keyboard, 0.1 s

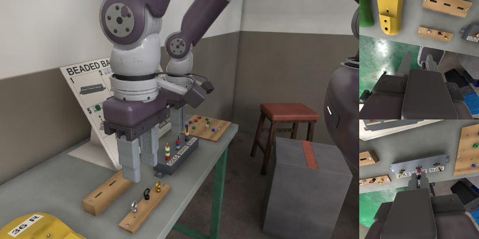R -2 292 613, 0 100 0, 46 0 89, 11. L -63 230 336, -1 100 0, 46 0 89, 40. Base. Camera 389, 0 40 92, 100 -1 0

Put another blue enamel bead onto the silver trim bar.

R> a1 f1 x11
